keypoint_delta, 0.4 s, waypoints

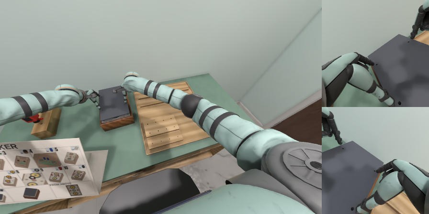R -209 509 474, -25 96 -10, -36 0 93, 60, tips 13 -11 103, 13 87 104, 5 36 62. L -344 508 426, 24 97 10, 34 1 -94, 61, tips 13 11 103, 13 -89 104, 5 -36 63. Base. Head -17 47. Camera 634, 2 79 61, 100 -3 0

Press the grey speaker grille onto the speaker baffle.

R488516495498501507504499500t499501500i500502500m500500500 L511517504502500496498499504i500499500m500500500 B500501500
